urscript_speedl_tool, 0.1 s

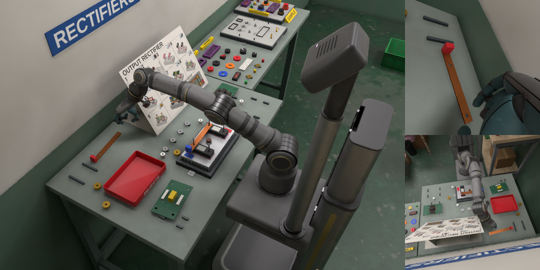R -291 944 1005, 10 99 -3, -98 9 -17, 18, tips 13 18 91, 14 61 92, 5 36 62. Base. Camera 1032, 0 71 71, 100 0 0

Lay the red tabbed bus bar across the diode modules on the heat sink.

speedl(in_tool([-0.044, 0.132, 0.082, 0.00, 0.00, 1.22]), a=5)
rq_move(198)
set_thumb([0.000, 0.000, 0.000])
set_index([0.000, 0.000, 0.000])
set_middle([0.000, 0.000, 0.000])
set_base([0.000, 0.000, 0.00])
